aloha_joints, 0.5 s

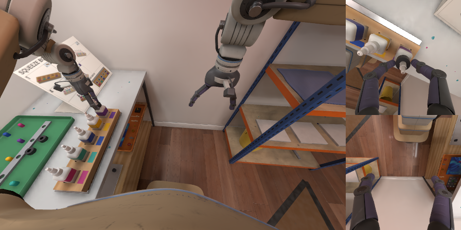R joints 121 5 -102 84 -84 30 78, 397 -100 1067, 0 0 -100, 0 100 0, 126, tips 0 -74 146, 0 74 147. L joints 119 -5 129 86 56 30 43, 438 418 970, 1 0 -100, 83 55 0, 35, tips 0 26 146, 0 -26 147. Torso joints 515. Base. Camera 96 9 1377, 61 7 -79, 11 -99 0
[2.079, -0.093, 2.247, 1.501, 0.975, 0.519, 0.755, 0.27, 0.000, 0.026, 0.146, 0.000, -0.026, 0.147, 2.111, 0.084, -1.788, 1.467, -1.463, 0.532, 1.354, 1.00, 0.000, -0.074, 0.146, 0.000, 0.074, 0.147, 0.515, 0.000, 0.000, 0.000]

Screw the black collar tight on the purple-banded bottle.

[2.081, -0.092, 2.255, 1.505, 0.964, 0.520, 0.958, 0.10, 0.000, 0.009, 0.140, 0.000, 0.001, 0.137, 2.109, 0.084, -1.788, 1.467, -1.462, 0.531, 1.355, 1.00, 0.000, -0.074, 0.146, 0.000, 0.074, 0.147, 0.515, 0.000, 0.000, 0.000]
